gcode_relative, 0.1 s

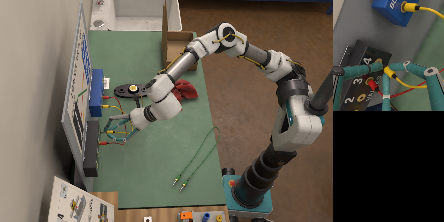R 771 115 254, 73 1 -69, -69 -1 -73, 15, tips 0 -20 200, 11 3 200, -10 1 199. Camera 591 759 1314, -3 -59 -81, -100 -6 7

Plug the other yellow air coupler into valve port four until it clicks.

G91 G1 X3.0 Y0.2 Z-0.3 A0.0 B0.0 C0.0 S0.3
